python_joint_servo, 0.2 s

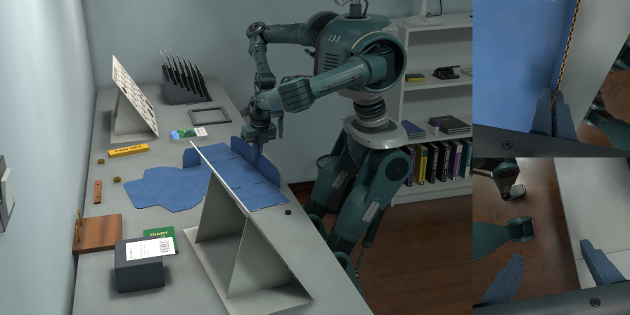R joints 85 55 -120 134 64 -57 -5, 280 -160 42, -1 19 -98, 100 0 -1, 73. L joints 85 25 -110 111 72 -62 12, 378 31 51, 8 -16 -98, -98 -20 -5, 3. Torso joints 416. Base. Camera 750 1673 786, -17 -90 -40, -98 20 -4
right.servo_j([1.486, 0.960, -2.096, 2.341, 1.124, -1.001, -0.095])
right.gripper.move(0.073)
left.servo_j([1.480, 0.443, -1.926, 1.940, 1.256, -1.080, 0.208])
left.gripper.move(0.003)
torso.move(0.416)
base.move(0.000, 0.000, 0.000)

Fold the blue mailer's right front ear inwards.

left.servo_j([1.478, 0.417, -1.921, 1.920, 1.299, -1.078, 0.108])
left.gripper.move(0.000)
